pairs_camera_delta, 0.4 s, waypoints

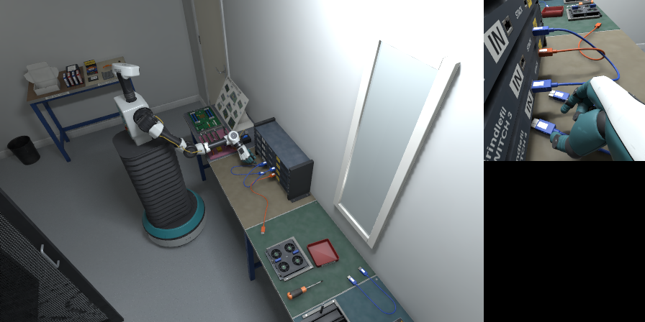R 91 -7 2142, 69 48 54, 6 70 -71, 19, tips 15 23 124, 15 70 125, 6 43 74, -10 40 66, -22 39 59. Base. Camera 1564, -6 -71 -70

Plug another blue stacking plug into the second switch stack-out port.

position x=+27 y=+30 z=+33 grip=+1 thumb thumb_x=+0 thumb_y=+0 thumb_z=+0 index index_x=+0 index_y=+0 index_z=+0 middle middle_x=+0 middle_y=+0 middle_z=-1 ring ring_x=+0 ring_y=+0 ring_z=+0 little little_x=+0 little_y=+0 little_z=+0 | base forward=+0 left=+0 turn_left=+0.0
